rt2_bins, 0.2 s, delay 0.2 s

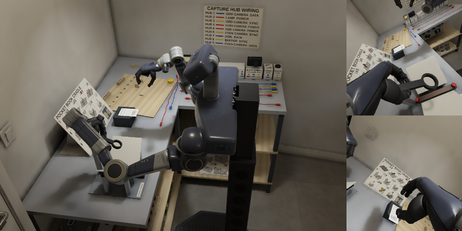R 402 -301 380, 34 0 -94, 94 1 34, 38, tips 15 20 124, 24 73 125, 7 73 125, -10 40 66, -22 39 60. L 543 18 262, -20 -2 -98, -7 100 0, 15, tips 15 -30 125, 23 -60 126, 6 -61 125, -10 -43 56, -22 -42 51. Base. Camera -48 1128 1260, 17 -79 -60, -98 -17 -5

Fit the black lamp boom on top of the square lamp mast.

0 128 128 128 128 128 128 155 128 128 128 128 128 128 128 128 128 128 128 128 128 128 128 128 128 132 128 128 128 255 128 128 128 128 128 128 128 128 128 128 128 128 128 128 128 128 128 128
